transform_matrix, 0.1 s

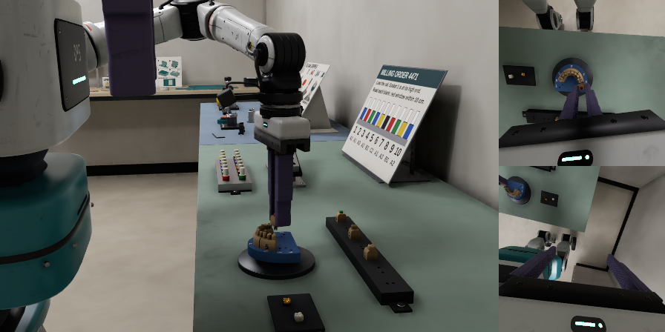R 231 -286 323, 0 0 -100, 0 -100 0, 128. L 426 101 68, -1 0 -100, -12 99 0, 16. Base. Camera 246 -646 336, 17 96 -23, 98 -18 -2
right matrix: 1.000 -0.002 0.000 0.231 -0.002 -1.000 0.002 -0.286 0.000 -0.002 -1.000 0.323; gripper: 0.128
left matrix: -0.993 -0.117 -0.005 0.426 -0.117 0.993 0.000 0.101 0.005 0.000 -1.000 0.068; gripper: 0.016
base: 0.000 0.000 0.000

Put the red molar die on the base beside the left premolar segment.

left matrix: -0.993 -0.118 -0.005 0.426 -0.118 0.993 -0.001 0.100 0.005 -0.001 -1.000 0.063; gripper: 0.008
